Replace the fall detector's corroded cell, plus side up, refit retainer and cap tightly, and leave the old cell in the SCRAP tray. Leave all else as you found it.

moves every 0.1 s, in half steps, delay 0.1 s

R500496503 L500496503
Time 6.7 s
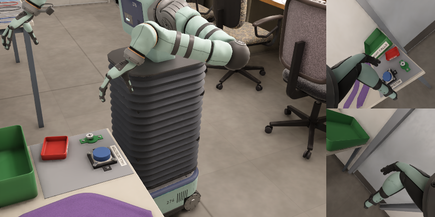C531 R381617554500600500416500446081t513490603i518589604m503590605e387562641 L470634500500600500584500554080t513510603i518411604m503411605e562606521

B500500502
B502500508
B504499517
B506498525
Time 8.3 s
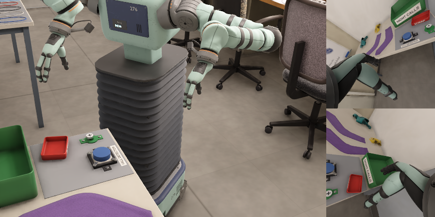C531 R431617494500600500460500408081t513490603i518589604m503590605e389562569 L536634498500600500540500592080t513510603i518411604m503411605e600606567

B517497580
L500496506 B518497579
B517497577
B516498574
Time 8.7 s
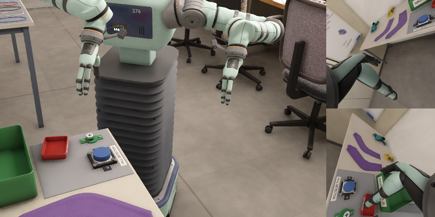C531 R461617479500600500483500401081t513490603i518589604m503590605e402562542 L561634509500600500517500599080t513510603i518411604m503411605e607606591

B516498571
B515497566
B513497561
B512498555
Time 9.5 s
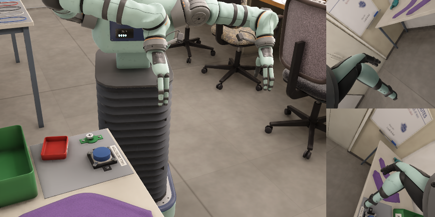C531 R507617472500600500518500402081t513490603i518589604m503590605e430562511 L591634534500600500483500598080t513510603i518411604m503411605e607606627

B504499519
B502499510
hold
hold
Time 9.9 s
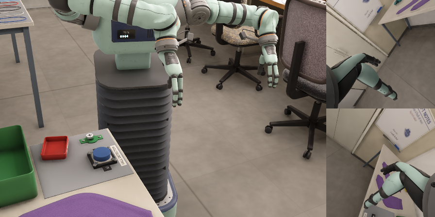C531 R512617472500600500521500402081t513490603i518589604m503590605e433562508 L594634537500600500479500598080t513510603i518411604m503411605e606606630

hold
hold
R487504502500510500500t500501501i500499501m500498500
R473512503500522500500t500505501i500495501m500495500
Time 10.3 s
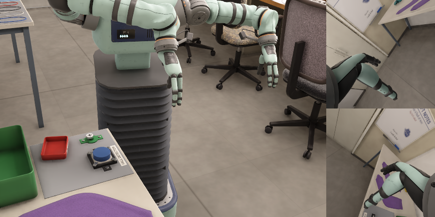C531 R511618472500600500518500402081t513490603i518589604m503589605e433562509 L594634537500600500479500598080t513510603i518411604m503411605e606606630

R453520503499540499500t500504501i500495501m500495500
R434530504500556500500t500506501i500497500m500495500
R415542506500572500500i500500499m500496500
R403552506500586500500i500502499m500497500
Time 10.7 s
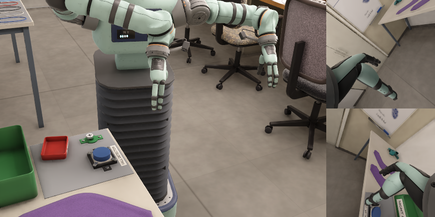C531 R498625473501600500477500403072t513496605i518580607m503583605e431561508 L594634537500600500479500598080t513510603i518411604m503411605e606606630

R394556506501594501500i500503498
R391558506501598501500i500503498
R394558506500596503500i500504498e480542484
R398560507500594503500t500508501i500502499m500497500e475550483
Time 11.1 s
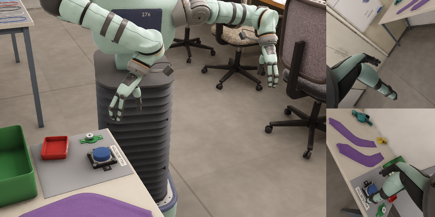C531 R475638474501600500418500442070t513498605i517579607m503582605e427567506 L594634537500600500479500598080t513510603i518411604m503411605e606606630

R415564506501584501500t500500499i500506498m500499500
R436564504501574501500t500499499i500504498
R461560504501560501500t500496499m500501500
R480552504500546500500t500498500
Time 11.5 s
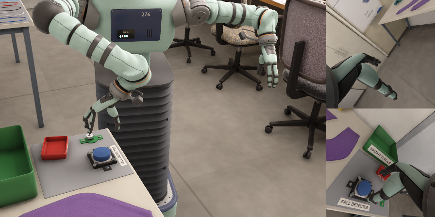C531 R461653474500600500400500496069t513499604i517580607m503580605e424578503 L594634537500600500479500598080t513510603i518411604m503411605e606606630

R493538502500532500500
R496524502500520500500
R497510503500510500500i501502498
hold
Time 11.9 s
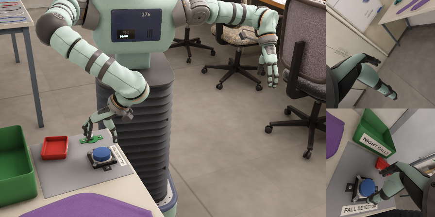C531 R460659475500600500401500514071t513498604i517580607m503581605e425585502 L594634537500600500479500598080t513510603i518411604m503411605e606606630

hold
hold
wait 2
R496496502
hold
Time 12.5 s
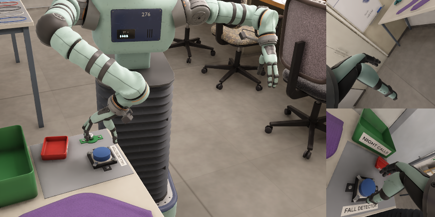C531 R460659475500600501401500513071t513498604i518581605m503581605e425584502 L594634537500600500479500598080t513510603i518411604m503411605e606606630

R497496503
hold
hold
hold
Re514484502
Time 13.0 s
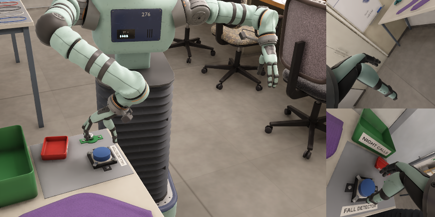C531 R460659475500600501401500513071t513498604i518581605m503581605e425584502 L594634537500600500479500598080t513510603i518411604m503411605e606606630

Re529460507
Re537454510
Re542454514
Re546454518
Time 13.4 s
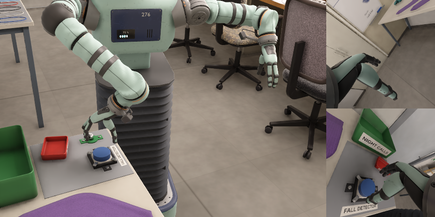C531 R460659475500600501401500513071t513498604i518582605m503581605e432575504 L594634537500600500479500598080t513510603i518411604m503411605e606606630

R497496500500514500500e539474514
R497498500500538500500
R497500500500566500500
R496504502500592500500
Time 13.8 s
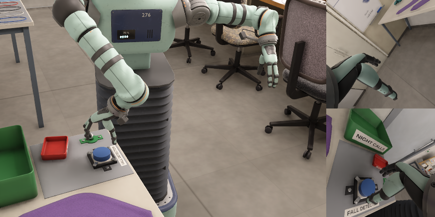C531 R460659475500600500409500541071t513498604i518582605m503581605e436574505 L594634537500600500479500598080t513510603i518411604m503411605e606606630

R497504503500608500500
R497502503500612500500
R497502503500614500500
R497502503499614499500
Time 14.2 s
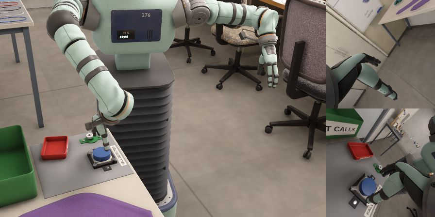C531 R460660475499600500471500596071t513498604i518582605m503581605e429584503 L594634537500600500479500598080t513510603i518411604m503411605e606606630

R496502502499614499500
R496502502501614499500e410504504
R497502503500614497500
R497502503499614499500
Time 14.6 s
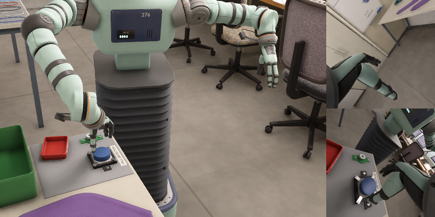C531 R460661474499600500555501583071t513498604i518582605m503581605e409584503 L594634537500600500479500598080t513510603i518411604m503411605e606606630

R497502503499614499500
R499500501499614499500
R499502504500614497500e446456526
R502502504497614497500
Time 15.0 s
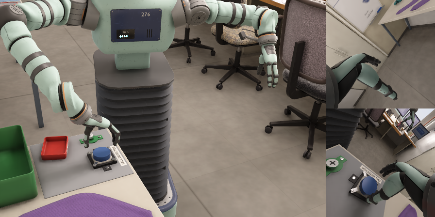C531 R460663474499600501599501510071t513498604i518582605m503581605e392578509 L594634537500600500479500598080t513510603i518411604m503411605e606606630

R502500504499602499500
R503496506500580497500
R502496504499566499500
R499498501499562499500e574454500
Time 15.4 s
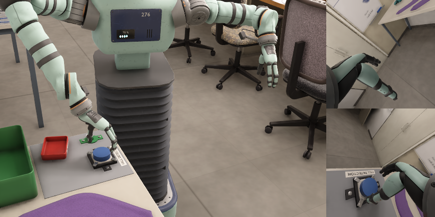C531 R460663475501600501585500447071t513498604i518582605m503581605e403561510 L594634537500600500479500598080t513510603i518411604m503411605e606606630

R497498500499572499500e557472500
R497500500499584501500e547490497
R496502502500592503500e539504493
R497500503501604501500e526524486
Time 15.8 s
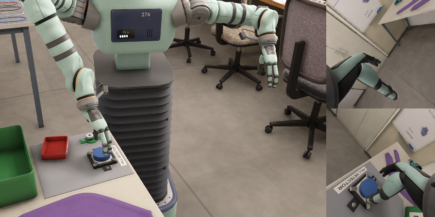C531 R460664474501600500537499407071t513498604i518582605m503581605e413558510 L594634537500600500479500598080t513510603i518411604m503411605e606606630

R499500504500612500500e515550478
R500498506500614500500e512564475
R500498506501604501500e535554480
R502500504501582501500
